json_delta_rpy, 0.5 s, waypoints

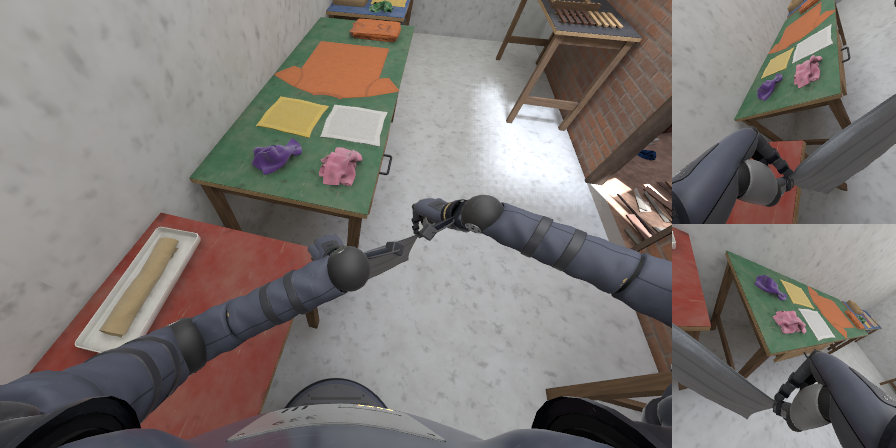R 528 -218 1010, 2 1 -100, 91 41 2, 0, tips 14 37 124, 18 48 125, 6 45 63, -10 43 56, -22 42 51. L 428 3 1011, 1 1 -100, -94 -34 -2, 0, tips 13 -39 124, 17 -49 125, 7 -45 63, -10 -43 56, -22 -41 51. Base. Head 0 54. Camera 122 -1 1607, 58 0 -81, 0 -100 0

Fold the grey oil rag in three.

{"right": {"position": {"x": 0.8, "y": 1.3, "z": 0.2}, "rotation": {"roll": 0.0, "pitch": 0.4, "yaw": 0.5}, "thumb": {"thumb_x": 5.7, "thumb_y": 37.9, "thumb_z": -20.1}, "index": {"index_x": 6.8, "index_y": -35.3, "index_z": -23.1}, "middle": {"middle_x": 0.0, "middle_y": -0.2, "middle_z": 0.1}, "ring": {"ring_x": -0.1, "ring_y": -0.5, "ring_z": 0.2}, "little": {"little_x": 0.4, "little_y": -0.1, "little_z": 0.2}}, "left": {"position": {"x": 0.4, "y": 1.8, "z": -0.2}, "rotation": {"roll": -0.2, "pitch": -0.1, "yaw": 0.5}, "thumb": {"thumb_x": 6.9, "thumb_y": -36.2, "thumb_z": -19.8}, "index": {"index_x": 7.7, "index_y": 35.6, "index_z": -23.6}, "middle": {"middle_x": -0.2, "middle_y": 1.2, "middle_z": 1.5}, "ring": {"ring_x": -0.1, "ring_y": -0.3, "ring_z": -0.2}, "little": {"little_x": 0.4, "little_y": 0.0, "little_z": 0.0}}, "base": {"forward": -7.5, "left": 0.3, "turn_left": -4.9}, "head": {"pan": -0.1, "tilt": 0.0}}
